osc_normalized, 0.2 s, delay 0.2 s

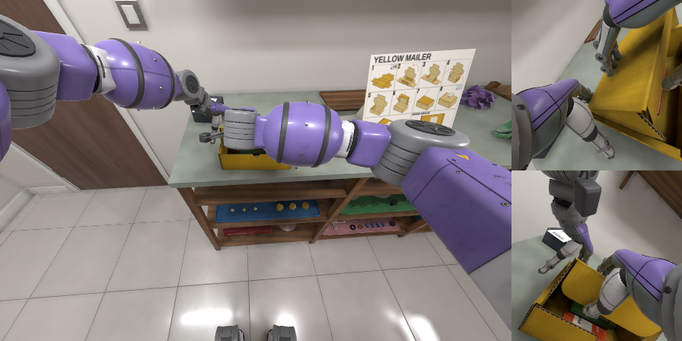R 600 39 973, 37 0 -93, 93 -2 37, 65, tips 15 7 125, 21 87 125, 4 87 125, -12 85 122. L 667 113 924, -3 2 -100, -76 65 3, 96, tips 15 10 124, 21 -106 124, 4 -104 125, -13 -105 122. Base. Head 0 50. Camera 161 0 1317, 64 0 -77, 0 -100 0

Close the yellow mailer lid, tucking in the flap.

[0.005, 0.001, -0.002, 0.000, 0.063, 0.006, 0.00, 0.000, -0.026, 0.000, 0.000, 0.014, -0.001, 0.000, 0.006, 0.000, 0.000, 0.000, 0.000, 0.000, 0.000, 0.000, 0.000, 0.000, 0.000, -1.00, 0.000, 0.000, 0.000, 0.000, 0.000, 0.000, 0.000, 0.000, 0.000, 0.000, 0.000, 0.000, 0.000, 0.000, 0.000, 0.000, 0.000]
